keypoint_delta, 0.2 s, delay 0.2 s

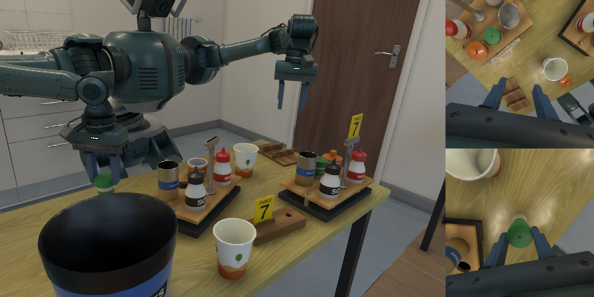R -258 347 644, 0 100 0, -99 0 13, 43. L 205 206 864, 0 100 0, -99 0 15, 49. Base. Camera 1155, 2 37 93, 100 -5 0

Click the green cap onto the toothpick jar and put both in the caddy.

R501515500487501501510500499 L500500500 B500500500
